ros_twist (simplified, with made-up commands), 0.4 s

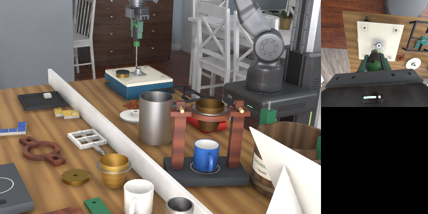R 442 -402 1018, 0 0 -100, -15 99 0, 33. Base. Camera 1314 1323 1403, -47 -81 -34, -87 49 4

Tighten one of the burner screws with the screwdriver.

twist: {linear: {x: 0.006, y: 0.004, z: -0.002}, angular: {x: 0.00, y: -0.01, z: 2.14}}
gripper: {position: 0.000}
cmd_vel: {linear: {x: 0.000, y: 0.000}, angular: {z: 0.000}}
